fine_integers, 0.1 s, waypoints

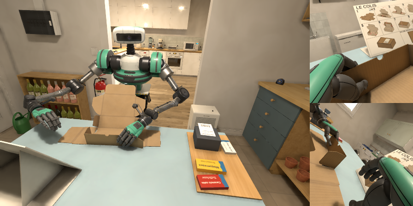R 613 -265 884, 25 52 -82, 35 74 57, 58, tips 15 10 124, 21 83 126, 4 83 125, -13 84 122, -28 86 109. L 606 80 835, 27 -59 -76, -89 15 -43, 0, tips 19 -46 122, 21 -61 124, 5 -51 125, -13 -52 122, -27 -55 108. Base. Camera 1177 303 1341, -90 -8 -43, -11 99 4
61319,-26504,88406,6339,28064,8881,5813,1541,1030,12446,2097,8336,12552,393,8348,12528,-1269,8441,12158,-2782,8588,10893,60639,7975,83513,16815,-22712,10139,0,1889,-4632,12174,2087,-6076,12428,536,-5136,12516,-1275,-5206,12176,-2711,-5532,10843,0,0,0

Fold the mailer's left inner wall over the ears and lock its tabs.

61951,-26476,85777,6368,28098,8818,5716,1525,1032,12442,2085,8291,12539,388,8346,12510,-1267,8444,12154,-2785,8589,10891,60327,7974,84411,16691,-22905,10859,0,1081,-7030,10775,2008,-4401,11734,513,-3653,11621,-1272,-5106,12173,-2691,-5531,10844,15,45,0
